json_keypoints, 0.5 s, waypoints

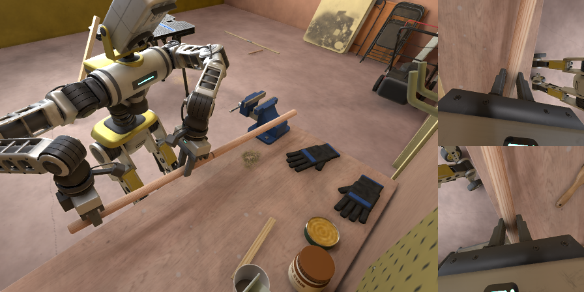R 355 -427 146, 1 0 -100, 96 -29 1, 24. L 433 -178 147, -9 -25 -97, -95 30 1, 24. Camera 766 -557 708, -37 63 -68, 83 55 6
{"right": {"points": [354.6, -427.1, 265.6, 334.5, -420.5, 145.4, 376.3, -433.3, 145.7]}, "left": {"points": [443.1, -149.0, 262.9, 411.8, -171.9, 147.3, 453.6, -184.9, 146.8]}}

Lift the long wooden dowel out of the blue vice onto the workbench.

{"right": {"points": [355.1, -456.4, 163.0, 345.9, -454.1, 42.9, 365.0, -460.3, 43.0]}, "left": {"points": [445.7, -180.3, 161.0, 426.7, -206.0, 44.9, 445.7, -212.3, 44.9]}}
